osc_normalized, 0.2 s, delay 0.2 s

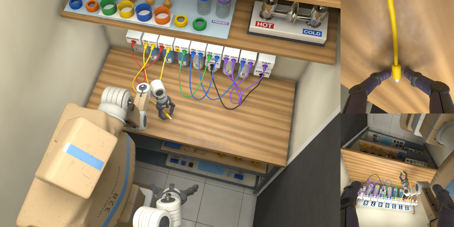R 297 37 536, -10 47 -87, -98 -21 0, 126, tips 0 -74 146, 0 74 147. L 119 525 18, 20 -14 -97, 54 84 0, 22, tips 0 20 146, 0 -19 146. Base. Camera 403 -184 1622, -15 41 -90, 97 24 -6

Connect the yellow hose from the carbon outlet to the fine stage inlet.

[0.000, 0.000, 0.000, 0.000, 0.000, 0.000, -1.00, 0.000, 0.000, 0.000, 0.000, 0.000, 0.000, 0.000, 0.000, 0.000, 0.000, 0.000, 0.000, 0.75, 0.000, -0.017, 0.005, 0.000, 0.021, 0.006, 0.000, 0.000, 0.000]
